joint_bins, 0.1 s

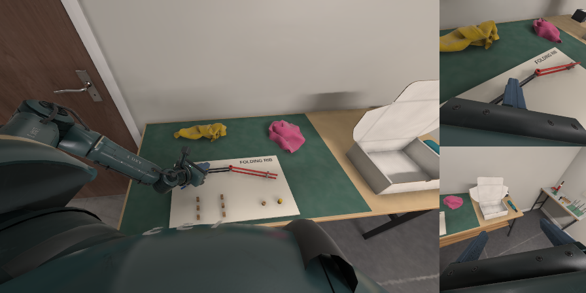R joints 153 11 71 112 85 101 -150, 212 -579 567, 87 -11 -48, 12 -90 43, 110. L joints 62 58 -122 108 -35 -45 -60, 451 247 61, 81 -21 -54, -25 -97 -1, 0. Torso joints 488. Base. Head 24 48. Camera 99 31 634, 61 27 -75, 41 -91 0

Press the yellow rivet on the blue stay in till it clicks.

128 128 128 128 128 128 128 255 129 129 128 130 129 128 127 1 128 128 128 128 128 128
